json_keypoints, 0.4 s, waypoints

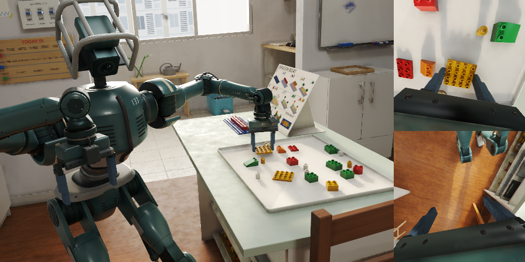R 343 -237 182, 0 0 -100, 0 100 0, 110. L 266 537 29, 0 0 -100, -67 -74 0, 63. Base. Camera 1091 -579 558, -70 65 -31, 69 72 -7
{"right": {"points": [342.9, -236.7, 301.7, 342.8, -301.7, 181.7, 342.8, -171.7, 181.7]}, "left": {"points": [266.6, 536.7, 148.6, 238.6, 505.8, 28.7, 294.3, 567.3, 28.5]}, "base": [0.0, 0.0, 0.000]}

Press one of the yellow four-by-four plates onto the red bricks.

{"right": {"points": [342.5, -236.9, 302.0, 342.5, -301.9, 182.0, 342.5, -171.9, 182.0]}, "left": {"points": [151.6, 620.9, 185.3, 129.3, 592.1, 65.3, 175.0, 649.1, 65.4]}, "base": [-0.1, -0.1, 0.000]}
